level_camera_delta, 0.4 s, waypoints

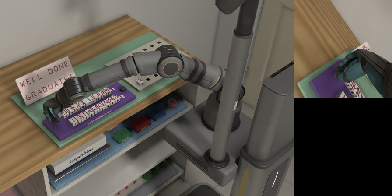R -299 1081 1103, 0 100 0, -85 0 53, 18, tips 13 22 105, 17 52 105, 4 52 106. Base. Camera 1146, 2 66 75, 100 -3 0

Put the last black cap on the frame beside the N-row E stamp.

R499501499500500500485t501507499i500496499m500497499 B500500500
